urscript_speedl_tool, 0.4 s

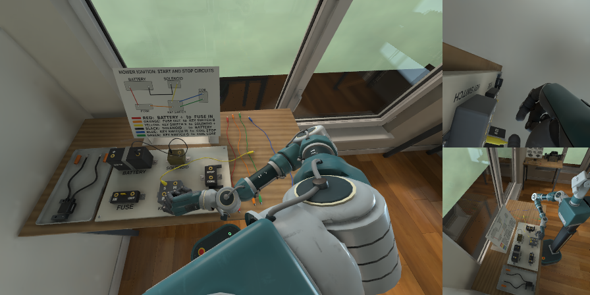R -182 545 150, -69 38 62, -70 -14 -70, 10, tips 17 29 106, 18 64 108, 6 43 74, -10 41 64, -21 39 59. Base. Head -29 57. Camera 645, 0 84 54, 100 0 0

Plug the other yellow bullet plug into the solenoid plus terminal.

speedl(in_tool([0.008, -0.126, -0.017, -0.54, 0.30, -0.55]), a=5)
rq_move(230)
set_thumb([0.002, -0.001, 0.000])
set_index([0.000, 0.000, 0.000])
set_middle([0.000, 0.000, 0.000])
set_ring([0.000, -0.003, 0.003])
set_little([0.000, 0.001, 0.002])
set_base([0.000, 0.000, 0.000])
set_head([0.00, 0.00])
